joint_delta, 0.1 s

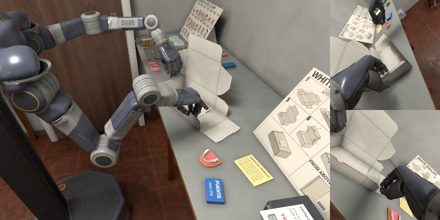R joints 26 32 2 111 24 -92 -19, 524 -334 116, 31 1 -95, 95 5 31, 0, tips 15 36 124, 21 50 126, 4 51 125, -12 51 122, -28 90 109. L joints 10 92 -89 48 116 -63 -58, 618 -31 105, 14 1 -99, -5 100 0, 24, tips 15 -28 124, 21 -66 125, 4 -66 125, -12 -67 122, -28 -69 109. Torso joints 533. Base. Camera 163 -815 598, 37 69 -62, 87 -49 -3

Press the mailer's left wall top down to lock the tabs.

R496497498506493500508500t500504500i500500500m500500500r500500500l500500500 L500499503495502493491499t500500500i500500500m500500500r500500500l500501500 B500497502
